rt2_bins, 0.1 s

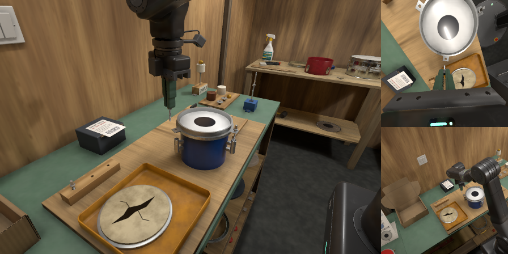R 585 23 1027, 0 0 -100, -96 29 0, 4. Base. Camera 269 395 1230, 48 -72 -49, -82 -57 2

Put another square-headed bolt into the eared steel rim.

0 127 126 122 128 128 128 254 128 128 128
